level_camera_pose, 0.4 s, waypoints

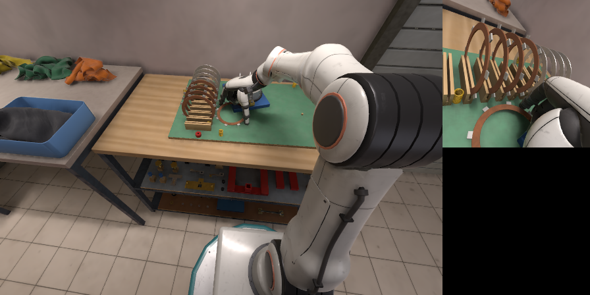R 54 517 616, -8 100 -2, -67 -4 74, 100, tips 21 -16 175, 21 148 176, 9 62 106, -14 57 94, -30 55 84. Base. Head 5 52. Camera 1313, 0 78 62, 100 0 0
R513629404492600498433496574100t500500500i500500500m500500500r500500500l500500500 B500500500 E500500

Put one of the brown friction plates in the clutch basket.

R513629404493600498433497574090t500510502i500497501 B500499500
